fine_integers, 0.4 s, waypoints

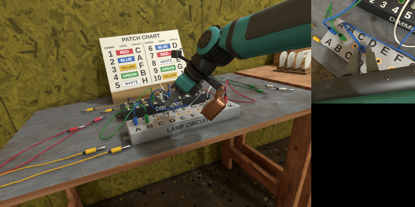R 444 52 104, 58 33 -74, 50 -86 1, 12. Camera 4 355 312, 81 -46 -36, -53 -84 -11
44441,5164,10359,-26802,-7262,-10289,1227

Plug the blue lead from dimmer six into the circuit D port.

44612,5057,10159,-26801,-7261,-10294,0
